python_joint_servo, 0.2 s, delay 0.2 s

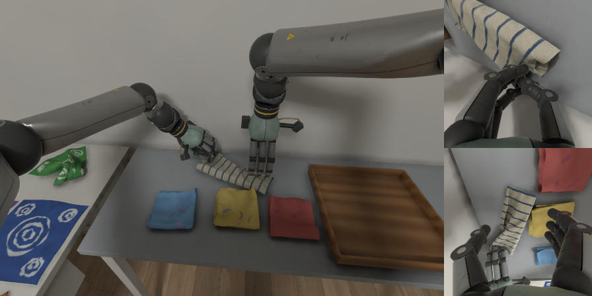R joints 121 6 -125 77 -65 36 -21, 607 -58 120, 0 0 -100, -100 0 0, 99, tips 0 -59 145, 23 58 147, 0 58 147, -23 57 147. L joints 86 33 -92 70 -53 19 37, 701 96 32, 19 -58 -79, 15 81 -57, 0, tips 0 5 145, 23 8 143, 0 -10 150, -23 7 143. Torso joints 615. Base. Camera 140 8 550, 75 7 -66, 9 -100 0
right.servo_j([2.107, 0.112, -2.190, 1.349, -1.140, 0.632, -0.358])
right.gripper.move(0.099)
right.move_thumb(0.000, -0.059, 0.145)
right.move_index(0.023, 0.058, 0.147)
right.move_middle(0.000, 0.058, 0.147)
right.move_ring(-0.023, 0.057, 0.147)
left.servo_j([1.505, 0.579, -1.601, 1.217, -0.928, 0.338, 0.641])
left.gripper.move(0.000)
left.move_thumb(0.000, 0.005, 0.145)
left.move_index(0.023, 0.008, 0.143)
left.move_middle(0.000, -0.010, 0.150)
left.move_ring(-0.023, 0.007, 0.143)
torso.move(0.615)
base.move(0.000, 0.000, 0.000)

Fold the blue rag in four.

right.gripper.move(0.100)
right.move_ring(-0.023, 0.058, 0.147)
left.gripper.move(0.022)
left.move_thumb(0.000, 0.022, 0.145)
left.move_index(0.023, -0.016, 0.146)
left.move_middle(0.000, -0.019, 0.147)
left.move_ring(-0.023, -0.019, 0.147)
